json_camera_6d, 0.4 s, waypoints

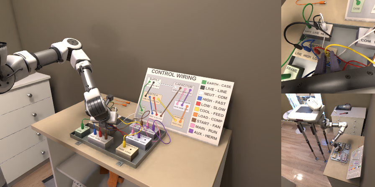R -152 148 945, 7 43 90, 99 5 -11, 12. Base. Camera 560, 1 -92 -39
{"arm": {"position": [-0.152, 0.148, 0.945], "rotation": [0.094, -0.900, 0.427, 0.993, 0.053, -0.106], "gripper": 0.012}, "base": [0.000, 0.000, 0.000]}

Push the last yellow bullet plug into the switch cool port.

{"arm": {"position": [-0.152, 0.148, 0.945], "rotation": [0.095, -0.897, 0.432, 0.993, 0.054, -0.107], "gripper": 0.024}, "base": [0.000, 0.000, 0.000]}
